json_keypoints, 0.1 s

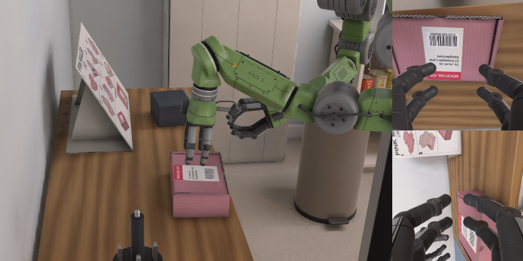R 356 -143 134, 93 -2 -37, -37 1 -93, 15, tips 18 -16 147, 18 16 147, -18 16 147, -18 -16 147. L 478 28 142, 10 -1 -99, 3 100 0, 57, tips 18 36 147, 18 -37 147, -18 -36 147, -18 37 147. Base. Camera 625 1356 866, -10 -89 -45, -100 9 3
{"right": {"points": [244.7, -139.9, 179.2, 362.6, -143.0, 150.8, 349.4, -142.6, 118.0], "thumb": [18.3, -15.6, 146.6], "index": [18.4, 15.7, 146.6], "middle": [-18.4, 15.5, 146.7], "ring": [-18.4, -15.5, 146.8]}, "left": {"points": [466.2, 29.0, 261.0, 479.8, 66.5, 141.4, 477.2, -10.4, 141.8], "thumb": [18.3, 35.9, 146.9], "index": [18.4, -37.1, 146.8], "middle": [-18.4, -36.4, 146.7], "ring": [-18.4, 37.0, 147.0]}, "base": [0.0, 0.0, 0.000]}

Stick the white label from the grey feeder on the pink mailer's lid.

{"right": {"points": [244.5, -139.4, 179.3, 362.3, -142.7, 150.8, 349.1, -142.2, 117.9], "thumb": [18.3, -15.7, 146.6], "index": [18.4, 16.1, 146.5], "middle": [-18.4, 15.7, 146.7], "ring": [-18.4, -15.6, 146.8]}, "left": {"points": [452.1, 73.8, 292.5, 469.6, 111.1, 173.6, 467.1, 35.4, 173.6], "thumb": [18.3, 36.7, 146.8], "index": [18.4, -36.3, 146.8], "middle": [-18.4, -36.2, 146.6], "ring": [-18.4, 36.3, 146.8]}}
